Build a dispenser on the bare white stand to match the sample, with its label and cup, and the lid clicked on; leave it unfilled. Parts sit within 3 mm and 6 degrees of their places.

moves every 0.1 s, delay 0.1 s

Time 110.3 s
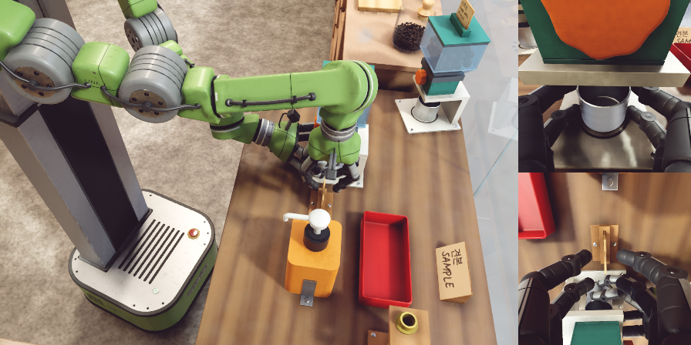C552 R536673383500600505401499517027t519479647i518521647m482521646r482480646e459616389 L543690412594530484483501401053t518533647i518464646m482465647r482533646e436655481

R498509500 L495499500t500509500i500492500m500492500r500509500
R498513501501501499500 L491499501i500494500m500494500
R498517501 L484498502
R498519500t500503500i500497500m500498500r500502500 L477497503
R498516500t500505500i500495500m500496500r500504500 L472495508
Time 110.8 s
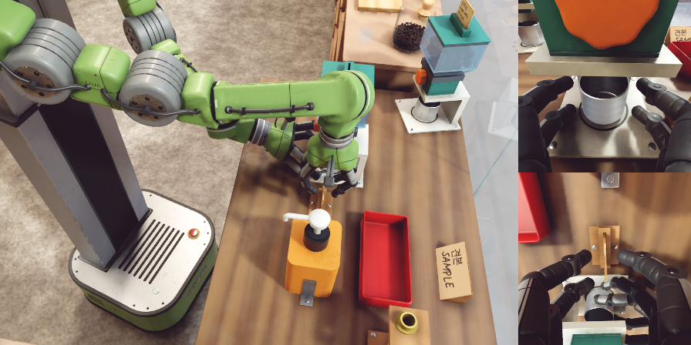C552 R536679383501600506402500518027t519479647i518521647m482521646r482480646e458618389 L540690413594530484483501401069t518542646i518457646m482458647r482542646e434655483

R499512500t500506500i500495500r500504500 L472490513500500500500
R499508501t500505500i500495500m500496500r500504500 L475484521501501504500
R498505501t500505500i500495500m500496500r500505500 L479478529501502509500
Rt500505500i500495500m500496500 L483473536501502511500
Rt500505500i500495500m500496500r500505500 L486469540501502511500
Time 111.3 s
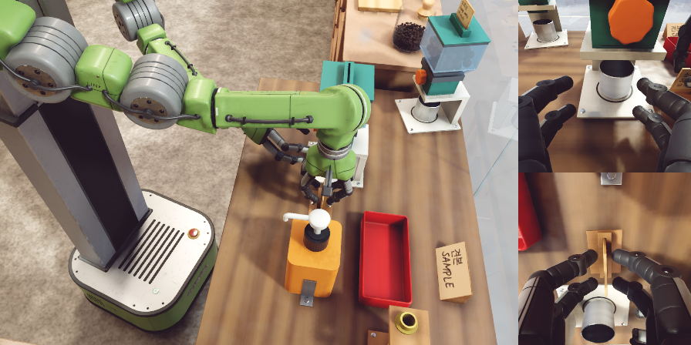C552 R536686383501600506402500518013t519486647i518515647m482516646r482484646e458620389 L527684422592536483481501402070t518543646i518457646m482457647r482543646e425652495

R499499499t500505500i500495500m500496500r500505500 L488467542501501511500
Rt500505500i500495500m500496500r500505500 L489468541501501511500e470482507
Rt500505500i500495500m500496500r500505500 L490471536501502510500e474489500
Rt500501500i500499500m500496500r500505500e501499500 L491476530501502509500e480496494
R499498500m500496500r500505500e501498500 L493483521501501506500e488500492
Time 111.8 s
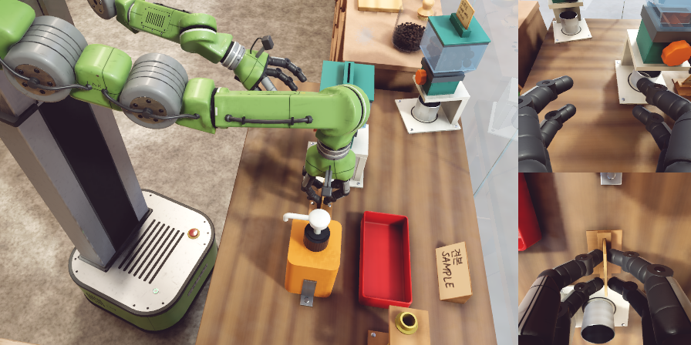C552 R536686383501600506402500518001t519493647i518509647m482510646r482491647e458620388 L522669443582554480478498403070t518543646i518457646m482457647r482543646e410643503

R499495500t500503499i500497499m500499500r500501500e501494500 L496489513501500504500e494500494
R498491500t500508496i500489495m500492496r500508496e500495500 L498495506e498501496
R498486499t500513494i500482491m500485492r500515492e500496500 L499498502
R498478497t500515492i500477488m500481489r500519489 L498500501500500500500
R498469496i500478489m500482491
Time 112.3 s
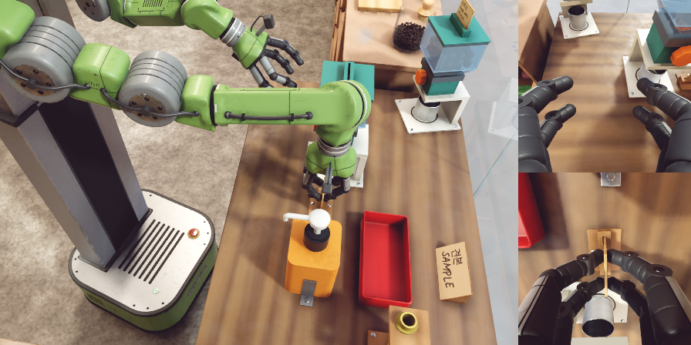C552 R536683383501600505402500518000t519494647i518508647m482508646r482494646e458618388 L520664449578559480477498403070t518543646i518457646m482457647r482543646e406642501

R497461494t500514493
R496456494499500501500
R497451496
R499447499
R500445503499499500500
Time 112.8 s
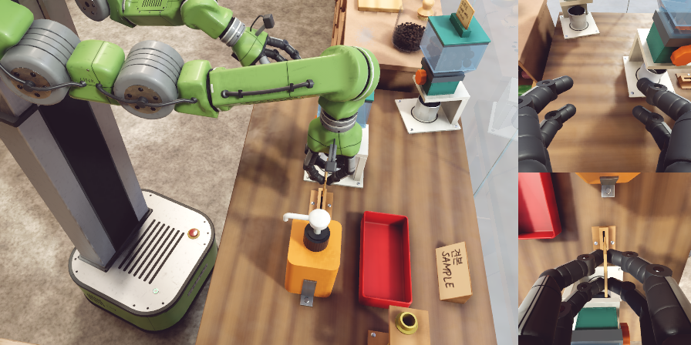C552 R535663381501600505402500518000t519495646i518508647m482508646r482494646e458612387 L520664449578559480477498403070t518543646i518457646m482457647r482543646e406642501

R501445507
R501446511
R502445513499500501500
R502446514
R502447515
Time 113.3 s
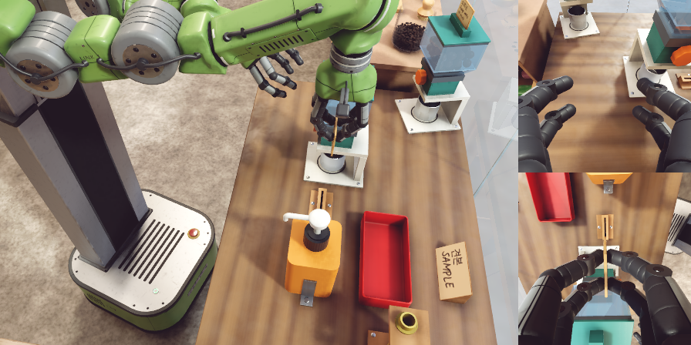C552 R536635385501600503401500517000t519495646i518508647m482508646r482494646e462593389 L520664449578559480477498403070t518543646i518457646m482457647r482543646e406642501

R502451517499500500500
R503457521
R505468527
R507480532
R508492536
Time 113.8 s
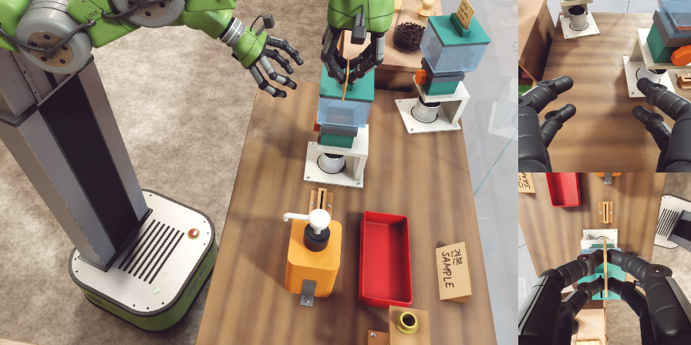C552 R539612395500600502401500517000t519495646i518508647m482508646r482494646e465573395 L520664449578559480477498403070t518543646i518457646m482457647r482543646e406642501

R508501536499501499500
R506507530
R504510523
R502508513
R500507506
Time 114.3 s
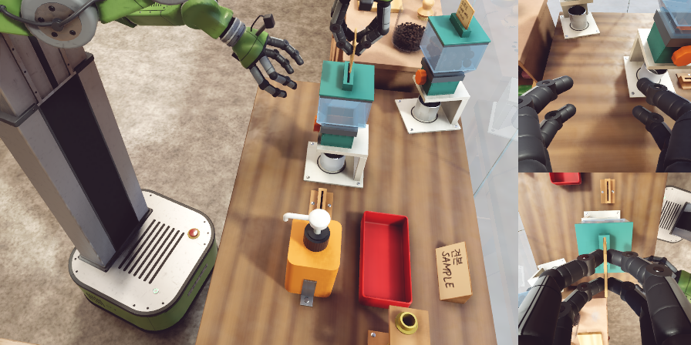C552 R544612411500600501402500518000t519495646i518508647m482508646r482494646e470572404 L520664450578559480477498403070t518543646i518457646m482457647r482543646e406642501

R498504501
R498503499
hold
hold
hold
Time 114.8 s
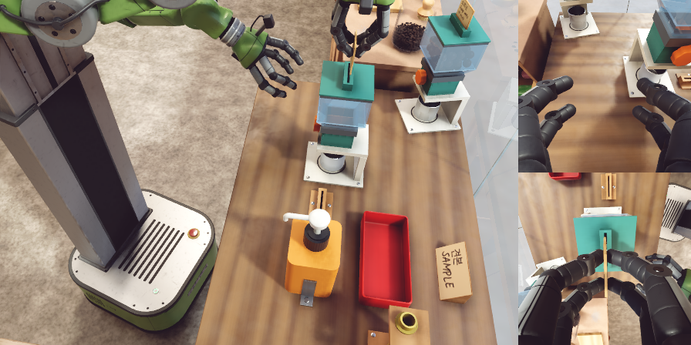C552 R545615413501600501402501518000t519495646i518508647m482508646r482494646e470574405 L520664450578559480477498403070t518543646i518457646m482457647r482543646e406642501

hold
R497499499
hold
hold
R497500499
hold
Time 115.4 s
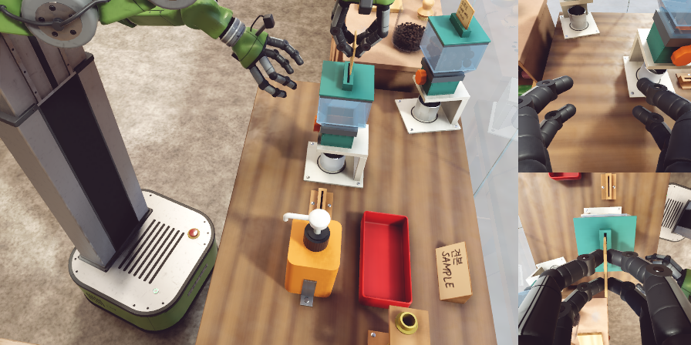C552 R545615413501600501402501518000t519495646i518508647m482508646r482494646e470574405 L520664450578559480477498403070t518543646i518457646m482457647r482543646e406642501

hold
R498501499499499501500
R497504498
R497505499
R498506499
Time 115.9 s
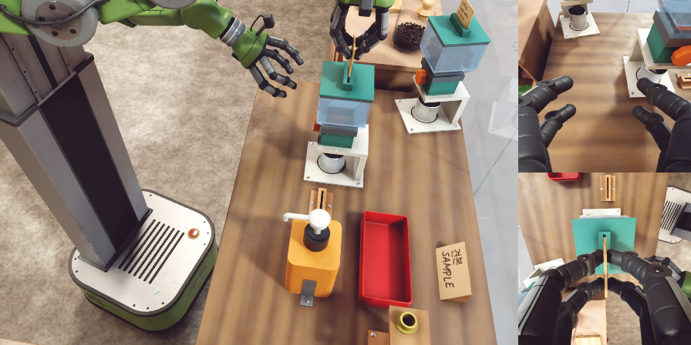C552 R544616412500600500401500517000t519495646i518508647m482508646r482494646e470574405 L520664450578559480477498403070t518543646i518457646m482457647r482543646e406642501

R498505499
R498504499
R498501500
R498502501
R498502500501500500500
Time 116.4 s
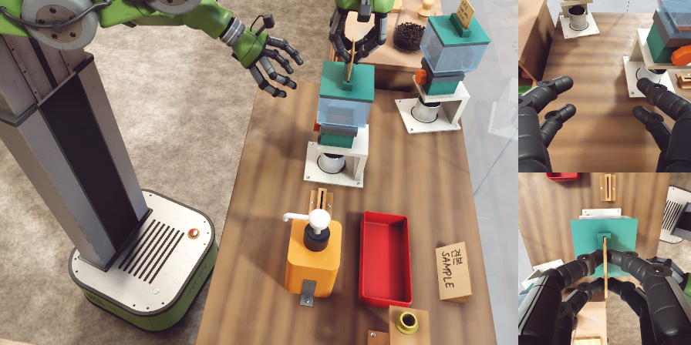C552 R544618413500600500401500517000t519495646i518508647m482508646r482495646e470576405 L520664450578559480477498403070t518543646i518457646m482457647r482543646e406642501

R498503499502500500500
R498504497502500500500
R498505497503500500500
hold
hold
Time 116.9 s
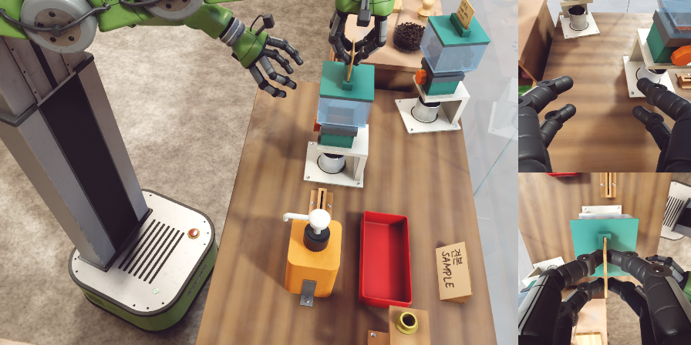C552 R544618412501600504401500517000t519495646i518508646m482508645r482495646e470578403 L520664450578559480477498403070t518543646i518457646m482457647r482543646e406642501

hold
R498501500
R498498500
R498497501497500500500
R498496501495500499500
R498496501496500499500
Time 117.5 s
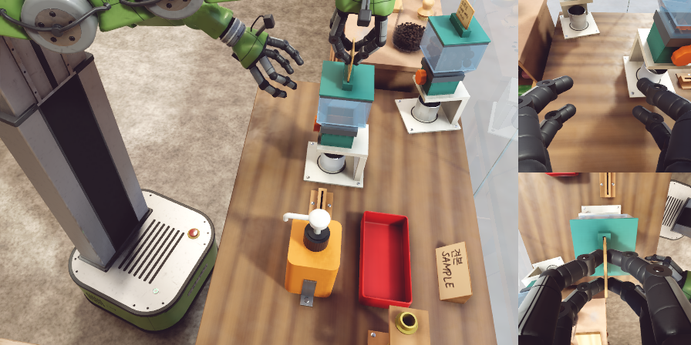C552 R544618412500600503401500517000t519495646i518508647m482508646r482494646e470577404 L520664450578559480477498403070t518543646i518457646m482457647r482543646e406642501

R498497500498500500500
hold
R498500499
hold
hold
